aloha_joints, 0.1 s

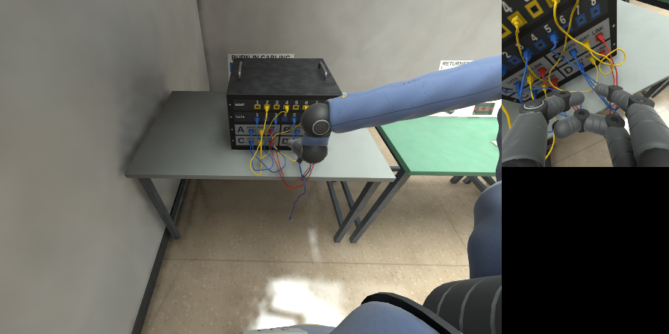R joints 100 55 -121 130 -72 -58 -58, 725 -380 975, 70 -26 -67, -61 -71 -35, 0, tips 0 -13 168, 15 25 178, -15 -25 119. Torso joints 754. Base. Head -14 46. Camera 134 -26 1570, 67 -16 -72, -24 -97 0
[1.752, 0.968, -2.105, 2.268, -1.255, -1.006, -1.015, 0.00, 0.000, -0.013, 0.168, 0.015, 0.025, 0.178, -0.015, -0.025, 0.119, 0.754, 0.000, 0.000, 0.000, -0.239, 0.806]

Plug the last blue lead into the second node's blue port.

[1.739, 0.947, -2.117, 2.198, -1.202, -1.016, -1.056, 0.00, 0.000, -0.013, 0.169, 0.015, 0.025, 0.178, -0.015, -0.025, 0.119, 0.755, 0.000, 0.000, 0.000, -0.238, 0.806]
